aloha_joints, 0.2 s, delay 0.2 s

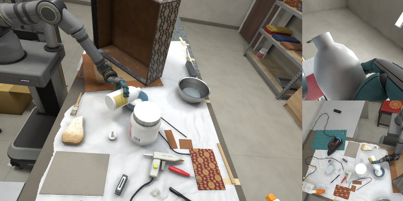R joints -90 64 0 84 63 -80 -45, 247 552 106, 83 25 -50, 36 45 82, 65, tips 14 1 105, 18 78 105, 3 79 105. Torso joints 519. Camera 802 583 651, -71 13 -70, 2 99 16
[-1.574, 1.121, -0.005, 1.458, 1.098, -1.388, -0.782, 0.81, 0.014, 0.001, 0.105, 0.018, 0.078, 0.105, 0.003, 0.079, 0.105, 0.519]

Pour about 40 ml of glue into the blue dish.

[-1.574, 1.120, -0.005, 1.460, 1.098, -1.389, -0.781, 0.62, 0.016, 0.043, 0.097, 0.017, 0.051, 0.103, 0.004, 0.065, 0.104, 0.519]
